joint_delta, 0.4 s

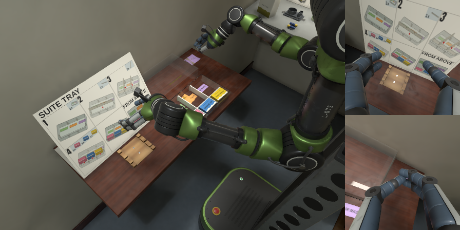R joints 3 4 91 37 -78 37, 627 -174 151, 73 4 -69, 39 -85 36, 0, tips 0 -2 142, 12 2 146, -12 5 146. L joints 30 -16 116 52 -69 55, 508 353 221, 72 26 -64, 34 -94 0, 82, tips 0 50 145, 12 -49 146, -12 -49 147. Torso joints 817. Base. Camera 56 664 895, 40 -47 -79, -74 -67 2

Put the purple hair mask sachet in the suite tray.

R548564339574573501558t500462502i500537501m500532501 L499501499500501500499t500500500i500500500m500500500 B500500500
